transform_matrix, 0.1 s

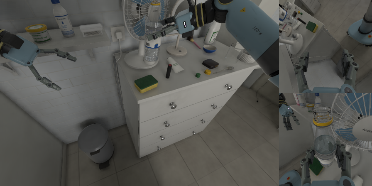R 569 -249 1167, 61 66 -43, 75 -66 4, 58. L 545 82 1085, -12 -67 -73, -60 64 -49, 92. Head -21 46. Camera 146 -30 1334, 64 -25 -72, -37 -93 0
right matrix: 0.257 0.751 0.608 0.569 0.354 -0.659 0.664 -0.249 0.899 0.044 -0.435 1.167; gripper: 0.058
left matrix: -0.795 -0.596 -0.117 0.545 -0.379 0.638 -0.670 0.082 0.474 -0.488 -0.733 1.085; gripper: 0.092
head: -0.375 0.805

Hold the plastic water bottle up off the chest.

right matrix: 0.243 0.802 0.545 0.560 0.368 -0.597 0.713 -0.194 0.897 0.027 -0.440 1.168; gripper: 0.049
left matrix: -0.717 -0.683 -0.141 0.539 -0.369 0.542 -0.755 0.067 0.592 -0.489 -0.641 1.087
